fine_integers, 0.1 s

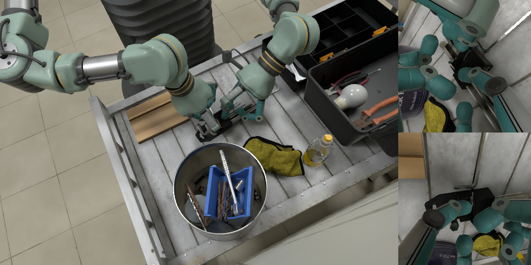R 537 -44 33, 13 25 -96, 40 87 28, 10, tips 0 1 146, 17 10 108, -17 9 108. L 554 -1 36, 7 -76 -65, -94 16 -30, 10, tips 0 -1 146, 16 -10 108, -16 -10 109. Base. Camera 858 -148 643, -43 9 -90, 44 89 -12
53703,-4418,3299,6541,29695,4264,1045,0,120,14600,1688,960,10810,-1656,942,10843,55386,-145,3596,14893,-20270,10000,963,0,-53,14605,1642,-957,10848,-1633,-955,10863,0,0,0

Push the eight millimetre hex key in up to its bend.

51963,-4495,2800,6257,29681,4572,994,0,64,14654,1701,961,10802,-1697,926,10817,55180,-111,2428,15013,-20284,9723,2247,0,1999,15471,1646,-1026,10832,-1618,-954,10864,-2,-14,-1
